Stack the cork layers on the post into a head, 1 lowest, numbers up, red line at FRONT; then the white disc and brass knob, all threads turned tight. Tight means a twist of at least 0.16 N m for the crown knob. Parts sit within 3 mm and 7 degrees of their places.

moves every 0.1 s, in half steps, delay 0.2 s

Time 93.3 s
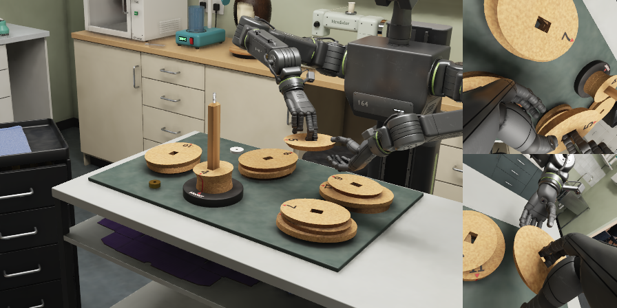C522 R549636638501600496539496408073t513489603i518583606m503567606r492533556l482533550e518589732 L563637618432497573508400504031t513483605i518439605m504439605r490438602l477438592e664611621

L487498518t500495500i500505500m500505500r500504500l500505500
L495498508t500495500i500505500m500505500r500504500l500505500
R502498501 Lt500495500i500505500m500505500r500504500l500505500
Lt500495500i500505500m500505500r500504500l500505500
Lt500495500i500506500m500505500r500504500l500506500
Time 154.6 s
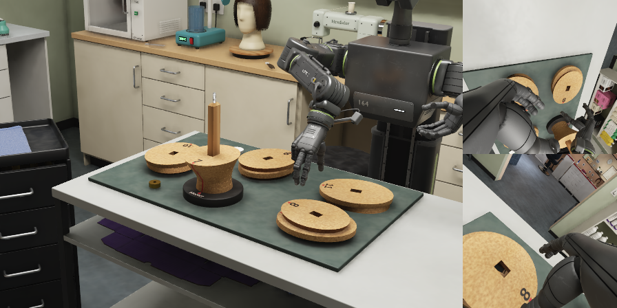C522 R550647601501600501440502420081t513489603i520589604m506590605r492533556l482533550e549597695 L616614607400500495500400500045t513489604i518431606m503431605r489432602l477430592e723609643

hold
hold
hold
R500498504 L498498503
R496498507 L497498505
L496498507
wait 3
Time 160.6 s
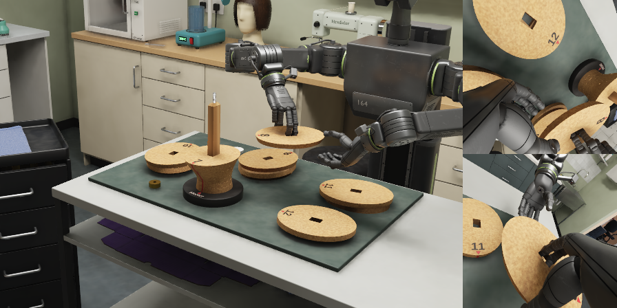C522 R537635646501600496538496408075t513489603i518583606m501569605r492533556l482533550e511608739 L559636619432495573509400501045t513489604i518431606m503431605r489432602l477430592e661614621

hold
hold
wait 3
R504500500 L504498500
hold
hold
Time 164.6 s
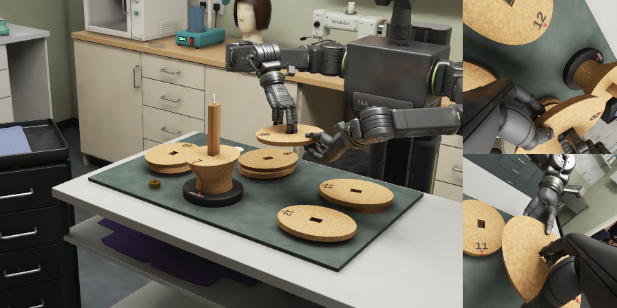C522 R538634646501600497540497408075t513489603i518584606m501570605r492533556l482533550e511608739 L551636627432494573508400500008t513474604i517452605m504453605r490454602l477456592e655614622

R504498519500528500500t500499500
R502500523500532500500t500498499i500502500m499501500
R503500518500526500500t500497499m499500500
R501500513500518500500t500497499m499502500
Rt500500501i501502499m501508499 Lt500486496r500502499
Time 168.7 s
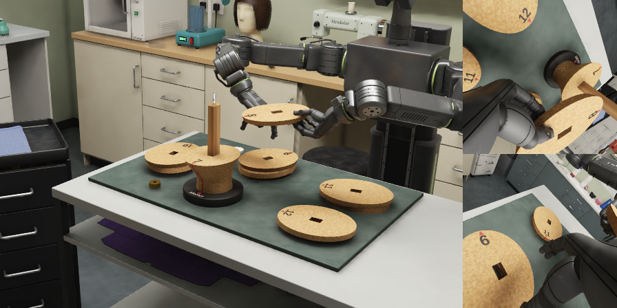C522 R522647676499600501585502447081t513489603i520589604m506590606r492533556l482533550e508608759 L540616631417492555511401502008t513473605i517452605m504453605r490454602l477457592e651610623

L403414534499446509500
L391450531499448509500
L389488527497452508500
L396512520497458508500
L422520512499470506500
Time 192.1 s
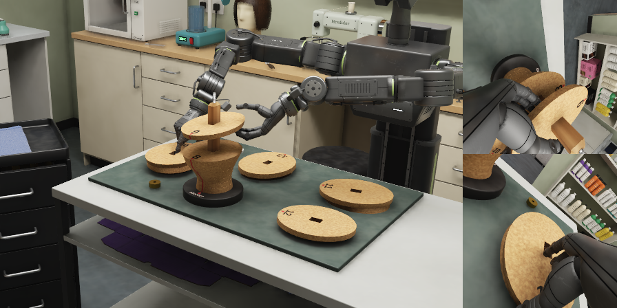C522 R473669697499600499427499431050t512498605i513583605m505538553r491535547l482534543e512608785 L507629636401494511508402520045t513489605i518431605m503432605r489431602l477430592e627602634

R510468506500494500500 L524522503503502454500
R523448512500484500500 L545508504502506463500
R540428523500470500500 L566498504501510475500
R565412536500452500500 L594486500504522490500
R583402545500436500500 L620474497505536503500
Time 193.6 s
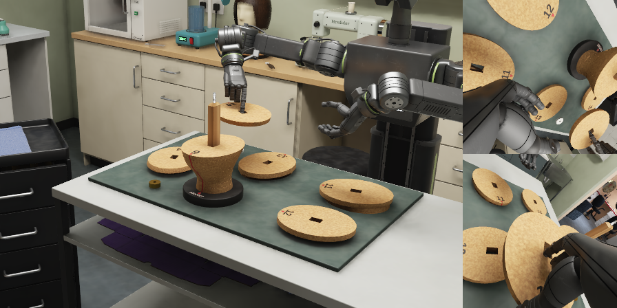C522 R514632692499600500529500404050t512498605i513583605m505538553r491535547l482534543e512600784 L566620636436500577507400505045t513489605i518432605m503432605r489431602l477430592e669613621

R618440406498414499500e496450351 L521492501
R613442410501418498500e506456348
R599450421501428498500e514462360
R581460438499444497500
R556472460498462499500
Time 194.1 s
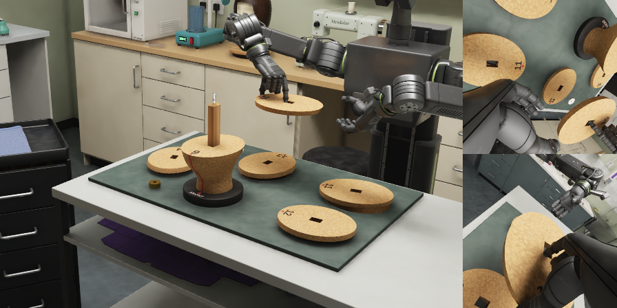C522 R536620673499600500577500436050t512498605i513583605m505538553r491535547l482534543e512589756 L573618636446495584510400500045t513489605i518432605m503432605r489431602l477430592e671611621

R533482478498478499500
hold
hold
hold
hold
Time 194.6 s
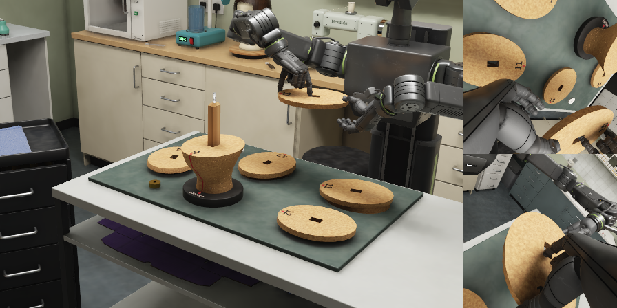C522 R545615666500600500589500455050t512498605i513583605m505538553r491535547l482534543e514587746 L573618636446495584510400500045t513489605i518432605m503432605r489431602l477430592e672611621

hold
hold
R500500504
L501500503
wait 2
L501498503
hold
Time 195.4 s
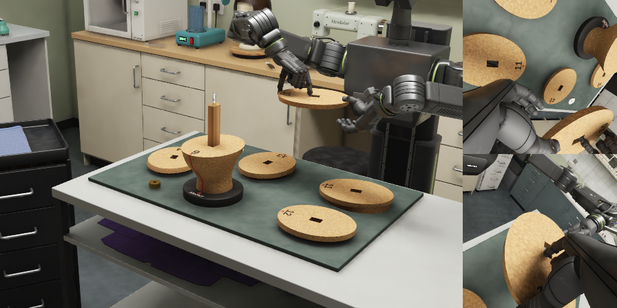C522 R545616666500600500589500455050t512498605i513583605m505538553r491535547l482534543e514587747 L573618636446495584510400500045t513489605i518432605m503432605r489431602l477430592e671612621

hold
L498498511t500497500i500503500m500504500r500503500l500504500
L492500521t500495500i500505500m500505500r500505500l500506500
L483500534503502499500i500505500m500505500r500505500l500506500
L477498545t500495500i500505500m500505500r500505500l500506500
L475498548t500496500i500505500m500505500r500505500l500506500
L478496543500500500500t500496500i500505500m500505500r500505500l500505500
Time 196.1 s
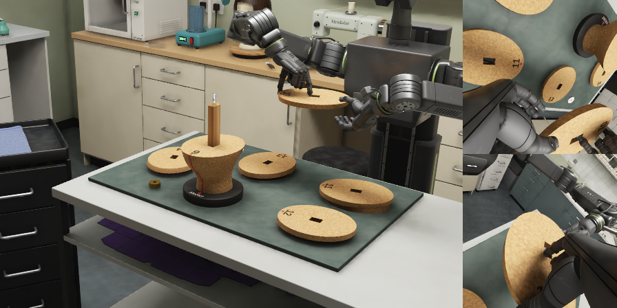C522 R545616666500600500589500455050t512498605i513583605m505538553r491535547l482534543e514587747 L571618640446494584509400499035t513485605i518437605m503437605r489436602l477436592e670612621

L485496531t499496500i500505500m500505500r500505500l500505500
L491498518t499495500i500505500m500505500r500505500l500505500
L496498510t500495500i500505500m500505500r500505500l500505500
Lt500495500i500505500m500505500r500505500l500505500
Lt500495500i500505500m500505500r500505500l500505500
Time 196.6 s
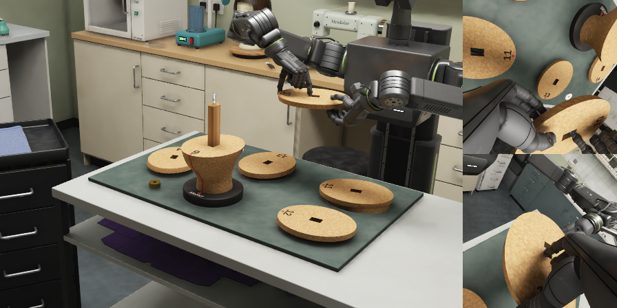C522 R545616667500600500589500455050t512498605i513583605m505538553r491535547l482534543e514587747 L567618646446494584509400499021t512479605i518445605m503445605r489444602l477444592e667611621

Lt500495500i500505500m500505500r500505500l500505500
Lt500495500i500505500m500506500r500505500l500505500
Lt500495500i500506500m500506500r500505500l500505500
Lt500497499i500502499m500501499r500507500l500505500
Ri500486502r500501499l500501499 Lt501491497i500503498m500501498l500503500
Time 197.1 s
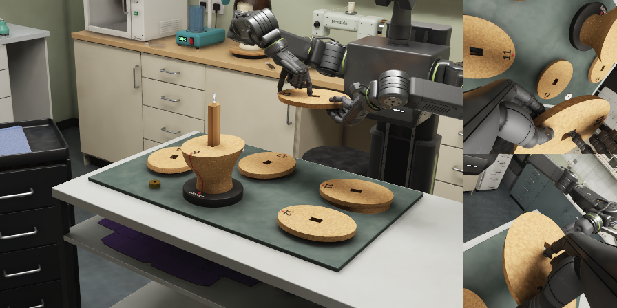C522 R545616667500600500589500455050t512498605i513583605m505538553r491535547l482534543e514587747 L567618646446494584509400499010t513474605i518451606m503452606r489451602l477452592e667611621

Lt501486495i500505497m500502498r500503499
Lt501483494i499507497m500503498r501503499
Lt501485495r501504498
Li499509497r501504499
Rt500512501i500489502 Lm501504499
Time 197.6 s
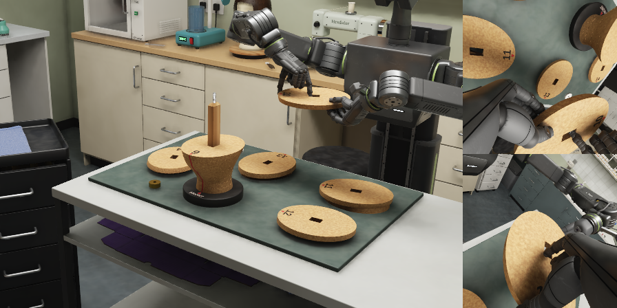C522 R545616666501600500589499455050t512498605i513584605m505538553r491536547l481535542e514587747 L567618646446494584509400499008t513472604i517450605m503451605r489454603l477455592e667611621

Rt500504501i500496501
R501498503t500499500i500501500
Rt500499500i500501500
Rt500499500i500501500
R503496502t500498500i500501500
Rt500494499i501503499m500500501r500499501l500500501
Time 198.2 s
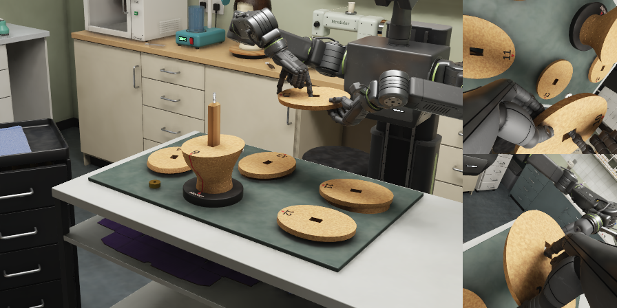C522 R545616667500600500589499455054t512496604i512586605m505538553r491536547l481535542e514587747 L567618646446494584509400499008t514472605i517451605m504452605r489455603l477455592e667611621

R503490502t500494499m500499505l501498502
R501484503m500498506r500498505l500499503 Lt499485495m500502499
R501472503500502500500m500499506r500499504l501498505
R500464504500506500500m500500505
R495462508500516500500r500500504l500500502
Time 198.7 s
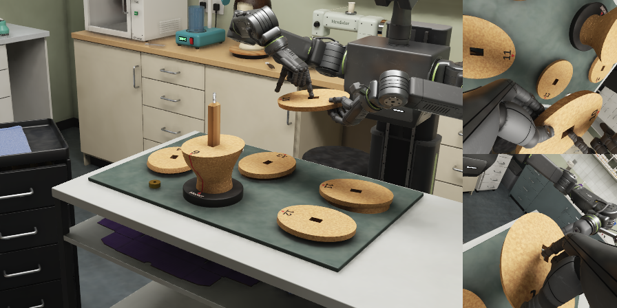C522 R545613667500600500589499455059t512490603i513588604m505536559r491534551l482533546e514586747 L567618646446494584509400499008t514472605i517451605m504452605r490455603l477455592e667611621

R487468513500530500500r500499504l500500501
R477482521500548500500m500500501r500499503l500500501e498486553
R470494526500564500500r500500502e497488569
R464504532500574500500l500500501e498492579 Lt498485495i500508497r500503498
R461510532500580500500l500500501e500496580
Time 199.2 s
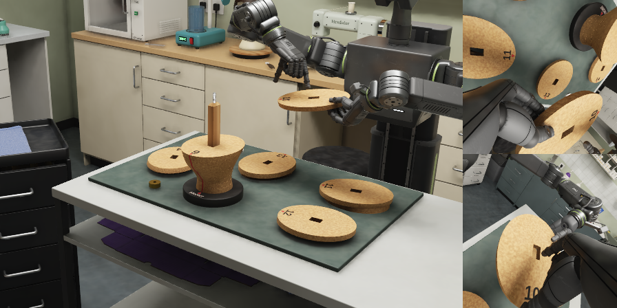C522 R542608669500600500576500435060t512490603i513588604m505536562r491534555l482533548e514583754 L567618646446494584509400499008t514472605i517451605m504452605r490455603l477455592e667611621

R460512534500584500500
R461514532500586500500l501500501
R461514532499586502500
R461514532499586502500 L499496502500498500500
R460512534499586502500e510494549 L487484501501490503500
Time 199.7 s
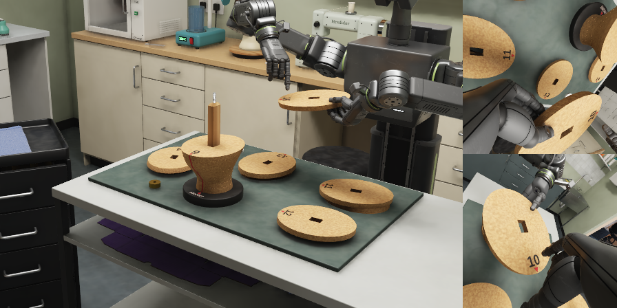C522 R532611676500600500523500403060t512490603i513588604m505536562r491534556l482533550e514583769 L567618646446494584509400499008t513473605i517451605m504452605r489456602l477455592e667611621

R460512534498586499500e511492540 L469468500501478503500
R460512534498586499500e511490531 L446444499502462504500
R461512532500584500500 L423422499501448506500
R465512530500576500500 L402406498501436506500
R471510524500566500500 L388400498500426507500
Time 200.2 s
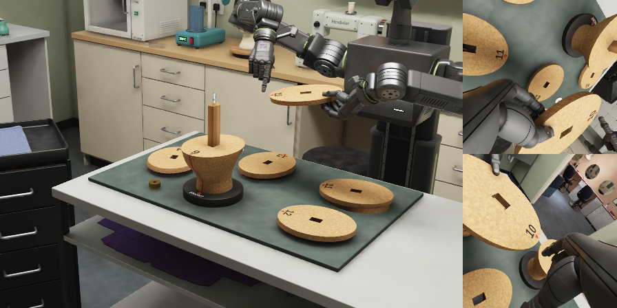C522 R524614682500600500465500406060t512490603i513588604m505536562r491534556l482533550e516582778 L557609645430493571511401501008t513473605i517451605m504452605r489456602l477455592e665607621

R479506518499548502500 L376412498500422507500t497485495r501502499
R487504513500532500500 L368434500499420509500e420380549
L359468499499418509500
L356496497499420509500
L367514497496428510500
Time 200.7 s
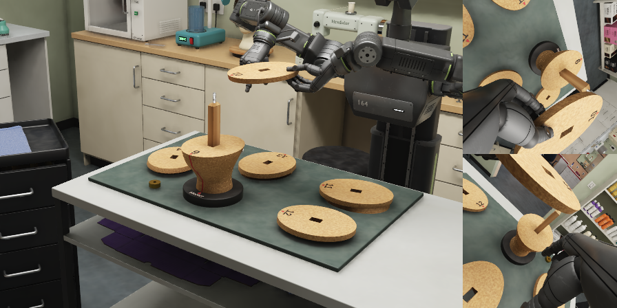C522 R520616685500600500441500420060t512490603i513588604m505536562r491534556l482533550e517581778 L530596643404491525512401508008t512473605i518451605m504452605r490455602l477455592e651586628

L385520499497440508500
L418516498496456507500
L449510499497472505500
L475504499498484503500
hold
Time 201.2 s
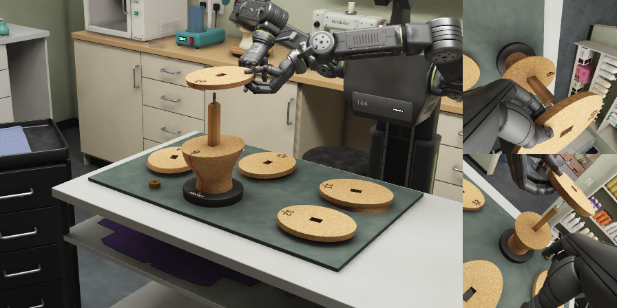C522 R520616685501600500440500420060t512490603i513588604m505536562r491534556l482533550e517581778 L510600641401487493512402513008t512473605i518451605m504452605r490455602l477455592e630573645

hold
hold
Lt499485494i500507498
hold
hold
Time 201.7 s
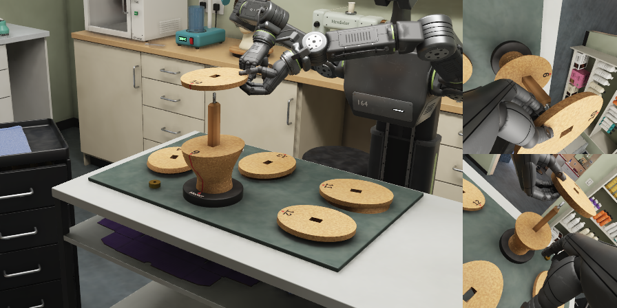C522 R520616685500600500440500420060t512490603i513588604m505536562r491534556l482533550e517581778 L509600641401486490512402514008t512473605i518451605m504452605r490455602l477455592e628573647

hold
L506498499
R506498499
L506498499
hold
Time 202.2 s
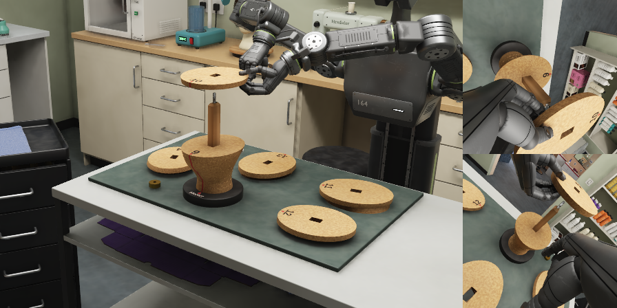C522 R520616685501600500440500420060t512490603i513588604m505536562r491534556l482533550e517581778 L509600641401486490512402514008t513473604i518451605m504452605r490455602l477455592e628573647

hold
hold
L504504500
L504510500
L503522499500500500500
L503532499
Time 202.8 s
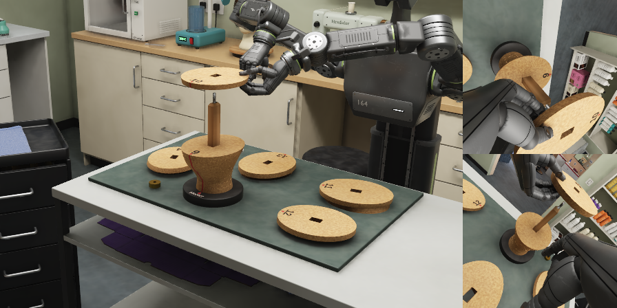C522 R520616685501600500440500420060t512490603i513588604m505536562r491534556l482533550e517581778 L509600641401486490512402514008t513473604i518451605m504452605r490455602l477455592e628573646

L502544501499500497500
L502552501499502497500
L501552498e489536484
L501544498e492536483
L504532498
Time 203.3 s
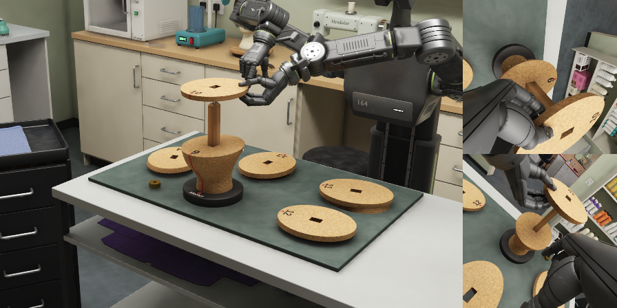C522 R520616685501600500440500420060t512490603i513588604m505536562r491534556l482533550e517581778 L509609640401488491511402514008t513473604i518451605m504452605r490455602l477455592e627576645

L503520499498500499500
L504512500
L503504502
L503500502500500500500t500485496m500502500
hold
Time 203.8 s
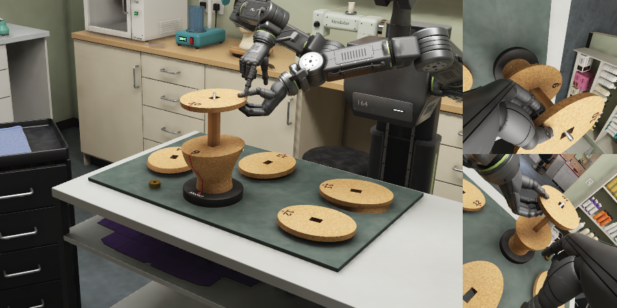C522 R520616685500600500440500420060t512490603i513588604m505536562r491534556l482533550e517581778 L509614640401489491510402515008t513473604i518451605m504452605r490455602l477455592e626580643

hold
hold
hold
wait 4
R502496501t500504501i499496501 Lt499492498i500504499m500501500r500502499
Lt500500499i500501500m500501500r500501500
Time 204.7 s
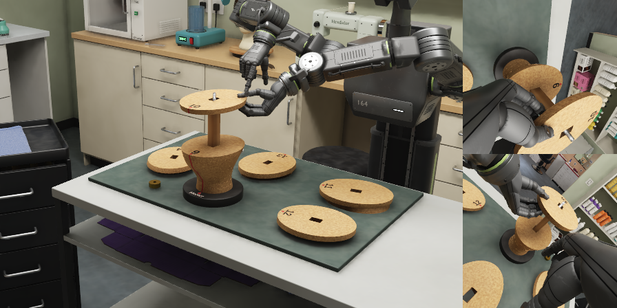C522 R520616685501600500440500420060t512490603i513588604m505536562r491534556l482533550e517581778 L508614640401489491510402515008t513472605i518451605m503452606r490455602l477455592e626580643

Rt500504501 L502500501t500501500i500499500m500499500r500499500l500499500
R504496500t500506501i500498500 L502502501t500501500i500498500m500498500r500498500l500498500
Rt500501500i500502499 L500510500t500501500i500498500m500497500r500497500l500497500
L500518500t500502500i500497500m500497500r500496500l500496500
L502536501t500506499i500491499m500491499r500489500l500491500
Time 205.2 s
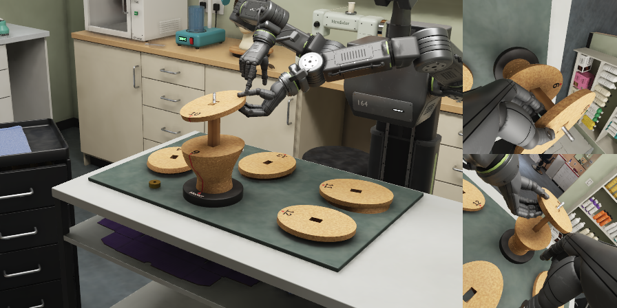C522 R520615685500600500440500420049t513496605i513579607m505536562r491534556l482533550e517581778 L508615640401489491510402515014t513475605i518448606m503449606r489453602l477453592e626580643

L504552500502500497500t500511499i500487499m500487499r500486500l500485501
L506564501502500489500t500513500i500485500m500485500r500482500l500482500
L509566501504500479500i500490500l500486500e483530497
L507556500505500465500t500505500i499496500l500491499e478524505
L509542501507500455500e475522510
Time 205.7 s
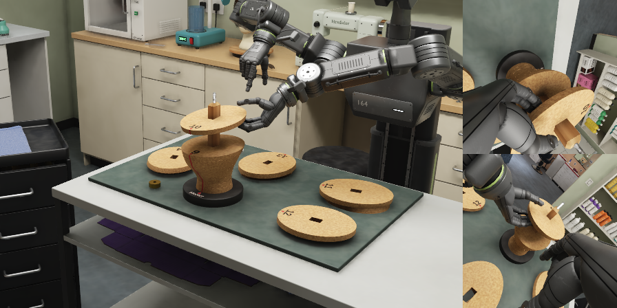C522 R520615685500600500440500420051t513495604i512580606m505536562r491534556l482533550e517581778 L508626640401496491503401514044t513489605i518431605m503433606r489433602l477432592e624585642

L519526507508500453500
L534516510509502459500
R506502499 L560504507509502470500
R513506494 L584494498505504484500
R531516481501498503500 L611484489504506498500
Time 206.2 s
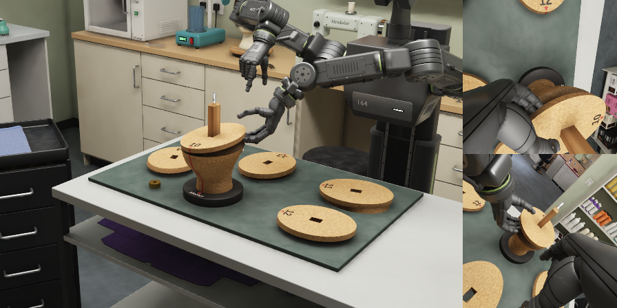C522 R520615685501600500440500420051t513495604i512580606m505536562r491534556l482533550e517581778 L513632641403522491478403509045t513489605i517431605m503432606r489432602l477430592e622586643

R549526467501494503500e503478462 L634476478501506506500
R576540446499490502500e505468435 L651470470503508511500
R598552429500488500500e510460409 L662466464504510512500
R615564418500486500500e514460384 L668466461505512515500
R623570412500484500500e520466366 L671464461507512516500
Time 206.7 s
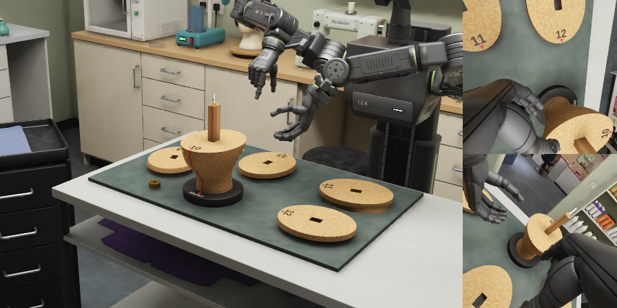C522 R532623676499600500444500417051t513495604i512580606m505536562r491534556l482533550e518576769 L541627636402519497481402508045t513489605i517432605m503432606r489432602l477430592e647580632

R627572410498484499500e529474355 L671464461507512516500
R630574409498484499500e539484347 L670464462507512516500
R631574407498484499500e548494344 L668462461507512516500
R630574409498482499500e555508344 L665464462507512516500
R626570411498484499500e562520352 L657466464508512514500
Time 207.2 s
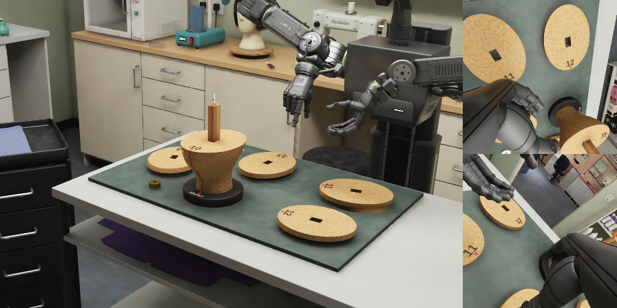C522 R555636660499600500453500412051t513495604i512580606m505536562r491534556l482533550e524570740 L571620628401510504490401505045t513489605i517432605m503432606r489432602l477430592e686587628

R617566418497484498500e562530367 L643468467506512513500
R599556432497488498500e558532392 L615474475505510510500
R575544448497490498500e548528419 L584478482504508509500
R546528468e532520449 L550486491
R524514484498496499500e517512473
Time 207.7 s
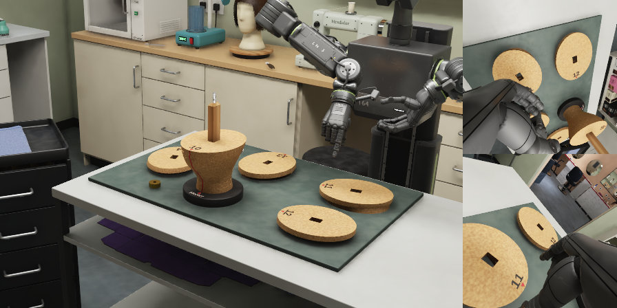C522 R578649643499600500462500408051t513495604i512580606m505536562r491534556l482533550e536574716 L599614622401501512499400501045t513489605i517432605m503432606r489432602l477430592e713600636

hold
R503500499
hold
hold
hold
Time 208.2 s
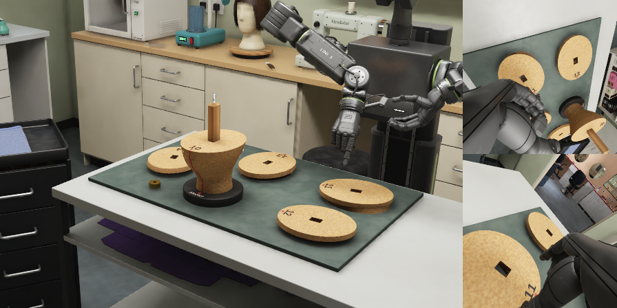C522 R580650641500600500463500407051t513495604i512580606m505536562r491534556l482533550e538576712 L601613621401500513500400500045t513489605i517432605m503432606r489432602l477430592e715602637

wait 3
R498498503 L497498505
R496498507
L497500505
R497500505 L497500505
hold
hold
